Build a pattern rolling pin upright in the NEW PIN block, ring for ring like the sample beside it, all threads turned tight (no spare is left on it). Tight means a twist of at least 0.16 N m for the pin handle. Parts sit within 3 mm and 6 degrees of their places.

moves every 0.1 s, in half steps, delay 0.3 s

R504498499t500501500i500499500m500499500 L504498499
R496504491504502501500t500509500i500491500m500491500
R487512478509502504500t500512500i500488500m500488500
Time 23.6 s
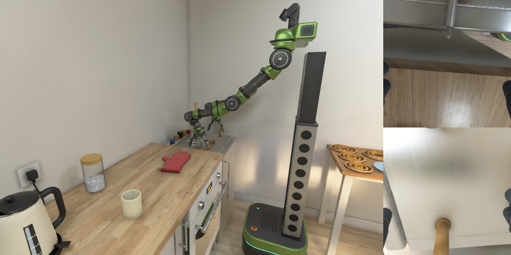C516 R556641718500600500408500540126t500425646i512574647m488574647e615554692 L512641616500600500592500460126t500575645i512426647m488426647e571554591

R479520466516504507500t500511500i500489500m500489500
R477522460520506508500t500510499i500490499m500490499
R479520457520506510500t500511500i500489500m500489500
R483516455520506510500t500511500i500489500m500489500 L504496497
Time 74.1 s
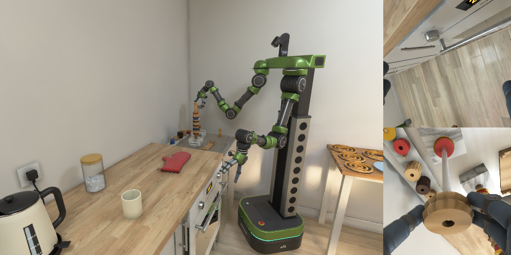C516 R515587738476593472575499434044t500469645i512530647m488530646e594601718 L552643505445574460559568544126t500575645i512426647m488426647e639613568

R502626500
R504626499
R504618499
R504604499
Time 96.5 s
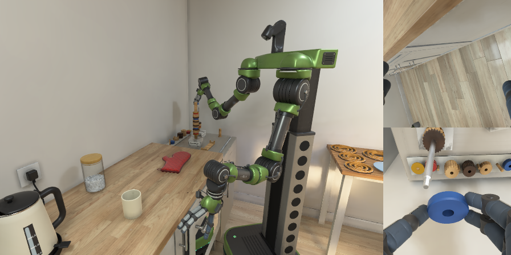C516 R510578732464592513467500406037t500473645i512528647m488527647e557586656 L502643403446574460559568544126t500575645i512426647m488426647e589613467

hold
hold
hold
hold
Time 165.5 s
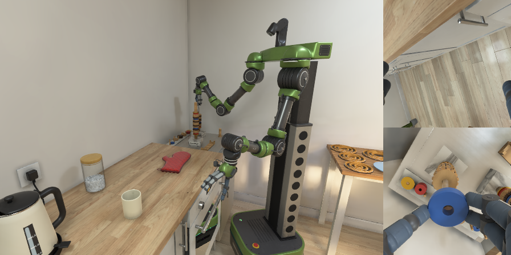C516 R515580737499600500532500405037t500473645i512528646m488526646e568584680 L524631448446574460559568544126t500575645i512426647m488426647e611602512

hold
R502510500
R500520500498500500500
R500530500
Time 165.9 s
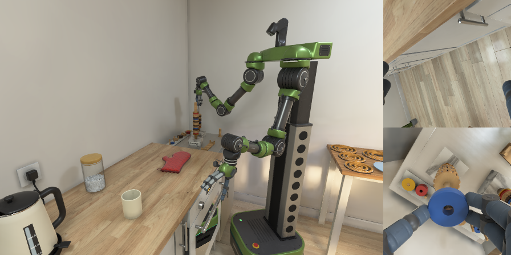C516 R515581737500600500532500405037t500473645i512528646m488526646e569584680 L524631448446574460559568544126t500575645i512426647m488426647e611602512

R500530500
R502536500
R502542498
R502560498
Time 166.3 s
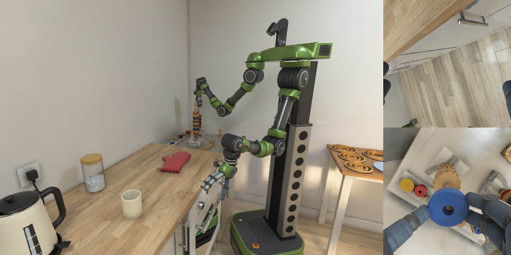C516 R515584737500600499532499405037t500473645i512528646m488526646e569585679 L524631448446574460559568544126t500575645i512426647m488426647e611602512

R502574498
R502570500
R502554500t500506499i500494499m500496499
R502532500t500502500i500498500m500499500
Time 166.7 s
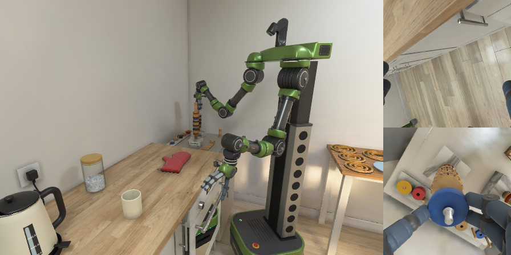C516 R515592737500600499532499405037t500473645i512528646m488526646e572588677 L524631448446574460559568544126t500575645i512426647m488426647e611602512

Rt500499500i500501500m500501500
Rt500498500i500502500m500502500
Rt500497500i500503500m500503500
Rt500496500i500504500m500504500
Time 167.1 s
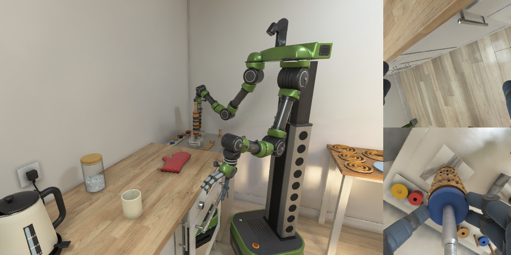C516 R515601737500600499532499405037t500473645i512528647m488526646e576591674 L524631448446574460559568544126t500575645i512426647m488426647e611602512

Ri500502500m500504500
hold
Rt500498500
Rm500501500
hold
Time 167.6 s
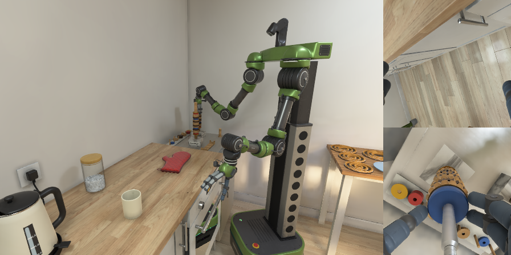C516 R515602737499600499532499405046t500468645i512532647m488531647e576592673 L524631448446574460559568544126t500575645i512426647m488426647e611602512

hold
R528490507t500494500i500506500m500507500
R543482512500500502500
R513468495499500504500
R459462472499498506500
R410472449498498509500m500501500
R387494437496498509500i500501500
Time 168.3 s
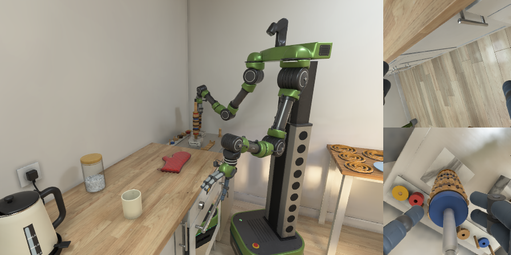C516 R518601738499600499532499405056t500463645i512536647m488536647e577592674 L524631448446574460559568544126t500575645i512426647m488426647e611602512

R383526438496496511500
R388550443495496515500
R401576455495496517500
R413592465494496520500
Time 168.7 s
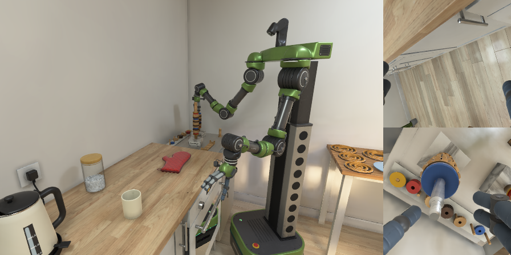C516 R510596734496600498533500406060t500461645i512538647m488538647e572590673 L524631448446574460559568544126t500575645i512426647m488426647e611602512

R426608476494496520500
R434620487492494522500
R445628499492494522500
R452632506491494524500
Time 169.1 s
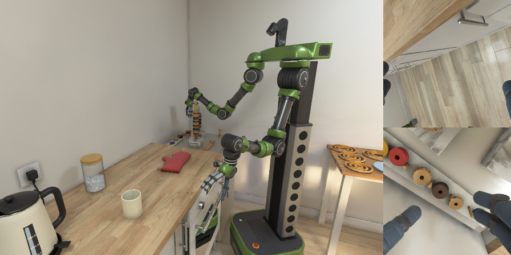C516 R489607724487599495535500406060t500461645i512538647m488538647e568589669 L524631448446574460559568544126t500575645i512426647m488426647e611602512

R458632513491494524500
R462628514491496524500
R469608510492496522500
R477584507495498517500
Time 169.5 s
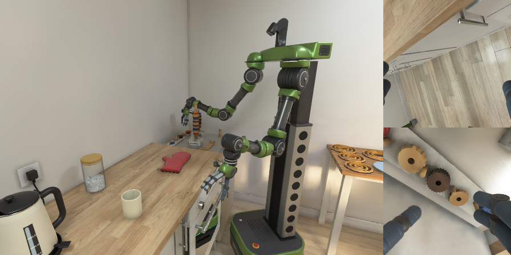C516 R478628722476597490539499408060t500461645i512538647m488538647e570591667 L524631448446574460559568544126t500575645i512426647m488426647e611602512

R487550505497498513500
hold
hold
hold
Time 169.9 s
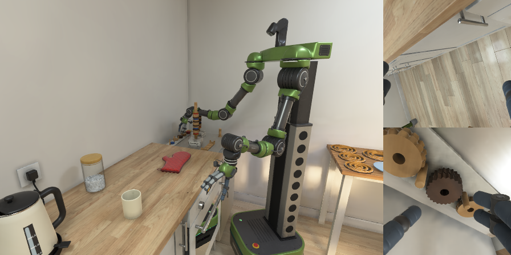C516 R471647724465592484541499409060t500461645i512538647m488538647e570590669 L524631448446574460559568544126t500575645i512426647m488426647e611602512

hold
R504510497
R502520498t500504500i500496500m500496500
R502530498t500512500i500488500m500488500
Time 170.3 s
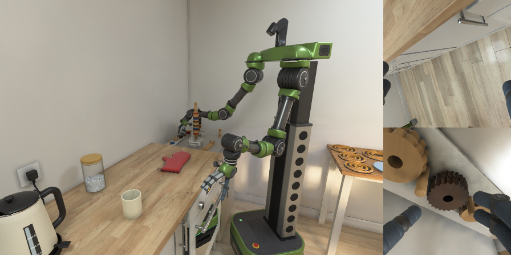C516 R470650724463591483542500409060t500461645i512538647m488538647e570590670 L524631448446574460559568544126t500575645i512426647m488426647e611602512

R502526500i500488500m500488500
R502518500t500501500i500499500m500499500
R504508499t500503499i500497499m500499499
Rt500507498i500494498m500496499
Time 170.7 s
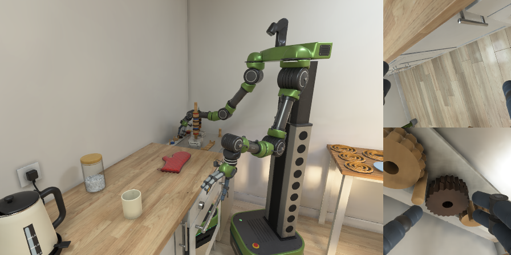C516 R470653724463591483542500409053t500465645i512535647m488535647e570590670 L524631448446574460559568544126t500575645i512426647m488426647e611602512

R502496500t500510498i500492498m500493499
R502472500
R502442500t500509499i500491499m500493499
R503406504502500500500
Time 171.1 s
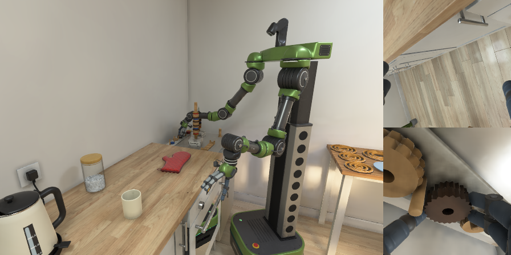C516 R470655724463591483542500409044t500469645i512531646m488531646e569589670 L524631448446574460559568544126t500575645i512426647m488426647e611602512

R504382511
R507368525t500509498
R512366536500502500500
R519366543
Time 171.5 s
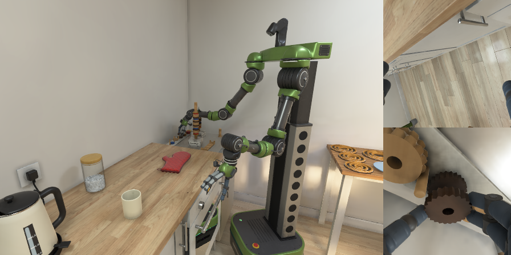C516 R470648724463591483542500409043t500470645i512531647m488529646e570590670 L524631448446574460559568544126t500575645i512426647m488426647e611602512

R527368543
R541370539500502498500
R550372533500504498500
R561376526
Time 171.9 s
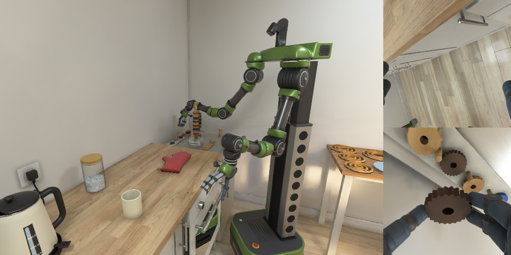C516 R472626730463591484541501409043t500470645i512531647m488529646e569588672 L524631448446574460559568544126t500575645i512426647m488426647e611602512

R568378521500504498500
R579382515500504498500
R588388509500506498500
R597396505
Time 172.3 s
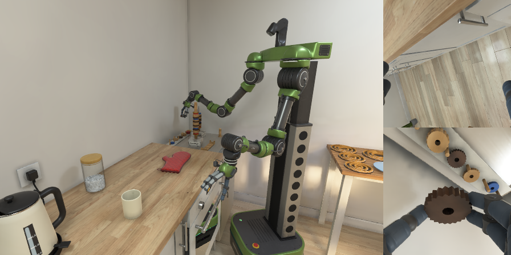C516 R479605736463592485539501408043t500470645i512531647m488529646e569586677 L524631448446574460559568544126t500575645i512426647m488426647e611602512

R606408501500506498500
R616432497500506498500
R619458494500506498500
R601492494500506498500
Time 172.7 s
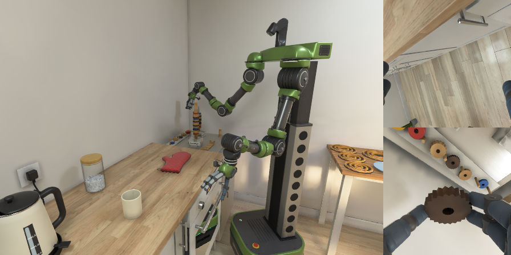C516 R490588738463592486537501407043t500470645i512531647m488529646e571585681 L524631448446574460559568544126t500575645i512426647m488426647e611602512

R574516495
R542524495500502498500
hold
hold
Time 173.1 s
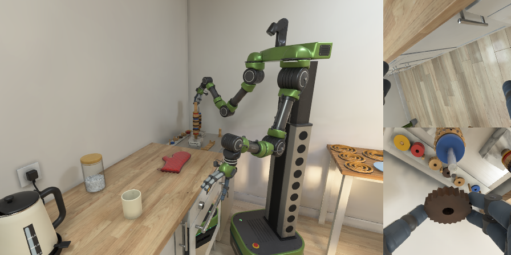C516 R511577738463592488533501406043t500470645i512531647m488529646e577588683 L524631448446574460559568544126t500575645i512426647m488426647e611602512

hold
hold
hold
hold
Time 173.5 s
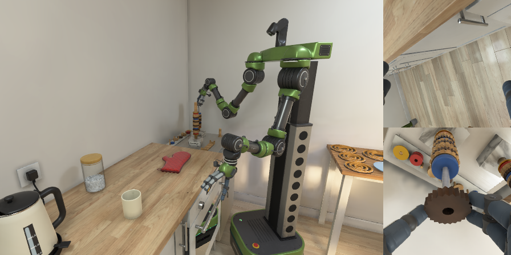C516 R516581737463592488532500405043t500470645i512531647m488529646e581590681 L524631448446574460559568544126t500575645i512426647m488426647e611602512

R500508500
R498518498500500498500
R498528498
R500530498
R502532500
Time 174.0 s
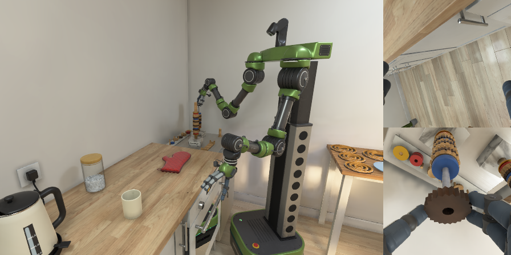C516 R516581737464592488532500405043t500470645i512531647m488529646e581590681 L524631448446574460559568544126t500575645i512426647m488426647e611602512

R504536499
R504548499
R504562499
R502560500
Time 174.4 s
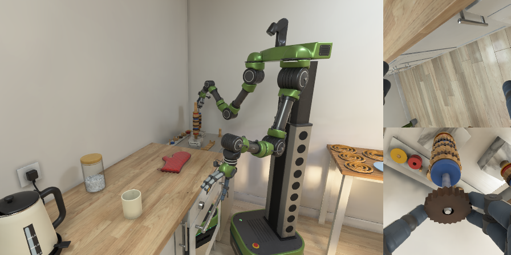C516 R515587737465593488532500405043t500470645i512531647m488529646e582592679 L524631448446574460559568544126t500575645i512426647m488426647e611602512

R502548498t500507498i500493498m500495499
R502526498t500502500i500498500m500498500
R504512497t500499500i500501500m500501500
Rt500498500i500502500m500502500
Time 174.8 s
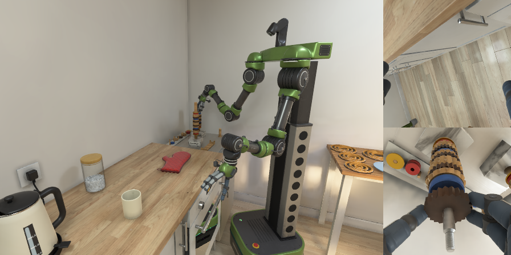C516 R515596737465593488532500405043t500470645i512531647m488529646e585595675 L524631448446574460559568544126t500575645i512426647m488426647e611602512

R502500500t500497500i500503500m500504500
Rt500496500i500504500m500505500
Rm500504500
Rt500497500i500502500
